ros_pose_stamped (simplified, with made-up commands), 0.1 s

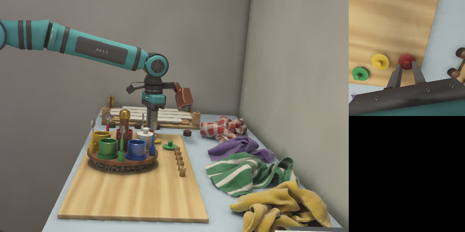R 741 185 55, 0 0 -100, -42 91 0, 28. Camera 797 -1296 428, 2 98 -22, 100 0 7
pose: {position: {x: 0.7414, y: 0.1851, z: 0.0546}, orientation: {x: -0.216, y: 0.976, z: 0.000, w: 0.000}}
gripper: {position: 0.0277}

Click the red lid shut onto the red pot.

pose: {position: {x: 0.7409, y: 0.1845, z: 0.0371}, orientation: {x: -0.216, y: 0.976, z: 0.000, w: 0.001}}
